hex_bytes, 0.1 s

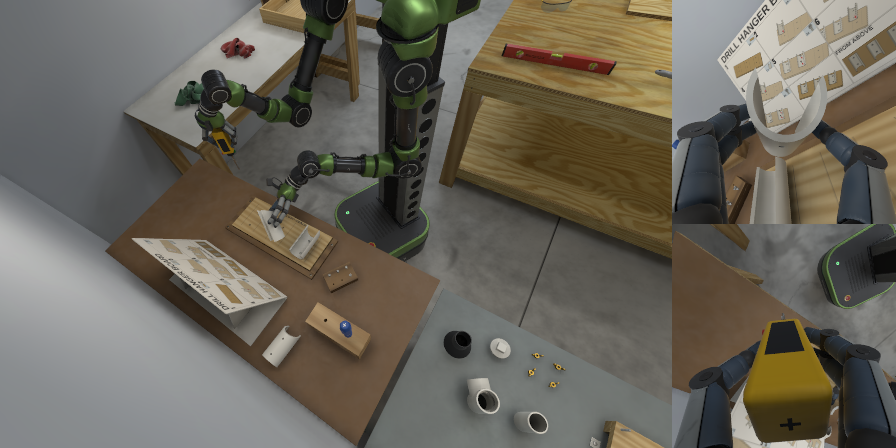R -502 814 852, 1 100 1, 99 -1 11, 35, tips 0 -25 144, 12 27 146, -12 27 146. L -329 915 566, -46 19 -87, -55 70 45, 54, tips 0 35 145, 12 -36 146, -12 -36 147. Base. Camera 1907, -10 86 51, 99 11 0

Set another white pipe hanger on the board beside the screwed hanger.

8037FE801800800800D6E8008008008008008008008008007E183A7D77DE74A6DBAFF800800800800800800800800800800800800
